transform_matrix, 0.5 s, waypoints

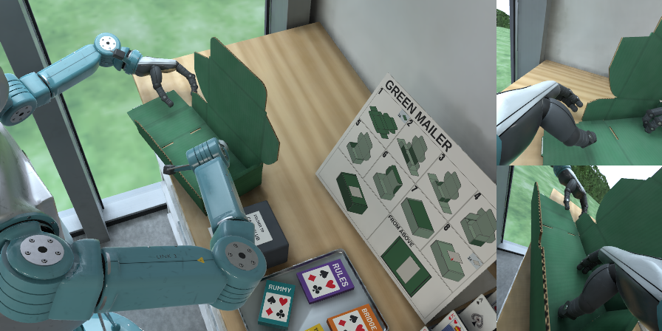R 504 -10 837, 1 1 -100, 73 69 1, 78, tips 15 -1 124, 21 91 126, 4 92 125. L 576 235 860, -3 -86 -50, -100 3 0, 56, tips 15 -12 125, 21 -82 125, 4 -82 125. Base. Camera 70 -698 1908, 38 49 -79, 79 -62 -1
right matrix: -0.685 0.728 0.007 0.504 0.728 0.685 0.008 -0.010 0.001 0.011 -1.000 0.837; gripper: 0.078; thumb: 0.015 -0.001 0.124; index: 0.021 0.091 0.126; middle: 0.004 0.092 0.125
left matrix: -0.019 -0.999 -0.027 0.576 -0.504 0.033 -0.863 0.235 0.863 -0.003 -0.505 0.860; gripper: 0.056; thumb: 0.015 -0.012 0.125; index: 0.021 -0.082 0.125; middle: 0.004 -0.082 0.125
base: 0.000 0.000 0.000

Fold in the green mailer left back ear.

right matrix: -0.686 0.728 -0.004 0.504 0.728 0.686 -0.003 -0.010 0.001 -0.005 -1.000 0.829; gripper: 0.096; thumb: 0.015 -0.011 0.123; index: 0.021 0.105 0.124; middle: 0.004 0.114 0.124
left matrix: -0.017 -1.000 -0.025 0.577 -0.506 0.031 -0.862 0.235 0.862 -0.002 -0.506 0.858; gripper: 0.055; thumb: 0.015 -0.011 0.125; middle: 0.005 -0.082 0.126
base: 0.000 0.000 0.001
